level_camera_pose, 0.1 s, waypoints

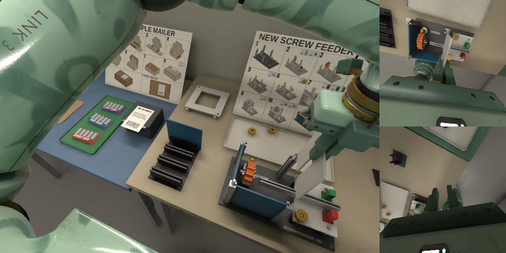R 546 322 31, 0 100 0, 26 0 -96, 22. L 243 297 184, -1 100 0, 92 0 -38, 4. Base. Camera 1383, 0 76 65, 100 0 0
R636581258500600500526500404022 L561574296499600500592500462004 B500500500

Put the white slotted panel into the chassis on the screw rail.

R636581258501600500526500404022 L561579296500600500592500461000 B501500500
